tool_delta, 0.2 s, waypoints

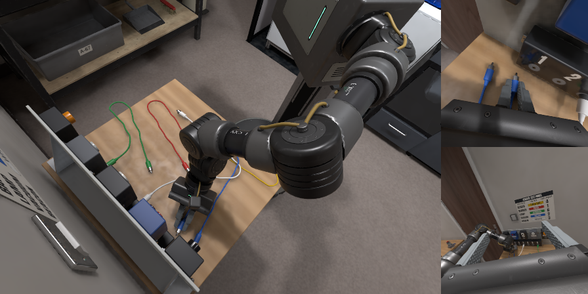R 23 155 673, -36 7 -93, -93 8 37, 110. L -10 683 143, -25 76 -59, -92 0 39, 14. Base. Camera 699, 12 86 49, 99 -14 0

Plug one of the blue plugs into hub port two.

R500500500 L494497469500500500486 B501500500
